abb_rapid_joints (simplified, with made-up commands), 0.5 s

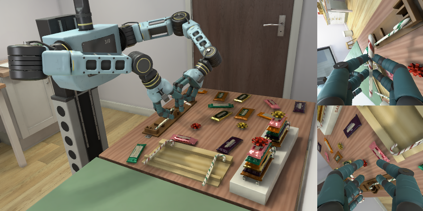R joints 110 48 -113 110 -79 49 10, 503 -85 145, 25 43 -87, -59 -64 -49, 25, tips 19 -21 131, 19 20 131, -19 20 131, -19 -20 131. L joints 103 36 -121 85 -18 65 72, 452 43 133, -37 -71 -60, 40 46 -79, 3, tips 18 11 130, 19 -9 131, -19 -8 131, -19 12 130. Torso joints 643. Base. Camera 924 -811 544, -51 76 -41, 85 52 -8
T_ROB_R: MoveAbsJ [110.4,47.8,-112.6,110.4,-79.5,48.6,10.0], v10, fine, tool0;
T_ROB_R: g_MoveTo 24.6;
T_ROB_R: Set_thumb [18.6,-20.5,131.3];
T_ROB_R: Set_index [18.6,20.3,131.3];
T_ROB_R: Set_middle [-18.6,20.4,131.3];
T_ROB_R: Set_ring [-18.6,-20.1,131.0];
T_ROB_L: MoveAbsJ [103.2,35.7,-121.0,84.5,-17.8,64.8,72.4], v10, fine, tool0;
T_ROB_L: g_MoveTo 3.4;
T_ROB_L: Set_thumb [18.3,11.0,130.5];
T_ROB_L: Set_index [18.6,-8.6,130.6];
T_ROB_L: Set_middle [-18.6,-8.0,130.7];
T_ROB_L: Set_ring [-18.6,11.7,130.1];
Set_torso [643.2];
Set_base [0.0,0.0,0.0];

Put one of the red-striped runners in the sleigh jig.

T_ROB_R: MoveAbsJ [112.5,44.9,-125.4,103.1,-77.9,63.6,43.8], v300, fine, tool0;
T_ROB_R: g_MoveTo 24.5;
T_ROB_R: Set_thumb [18.6,-21.1,130.5];
T_ROB_R: Set_middle [-18.6,20.8,131.4];
T_ROB_R: Set_ring [-18.6,-20.2,131.0];
T_ROB_L: MoveAbsJ [120.3,55.5,-127.4,118.3,-63.7,65.5,66.7], v300, fine, tool0;
T_ROB_L: g_MoveTo 0.0;
T_ROB_L: Set_thumb [18.3,2.8,127.1];
T_ROB_L: Set_index [18.6,1.8,125.7];
T_ROB_L: Set_middle [-18.6,3.5,125.2];
T_ROB_L: Set_ring [-18.6,0.7,125.6];
Set_torso [642.1];
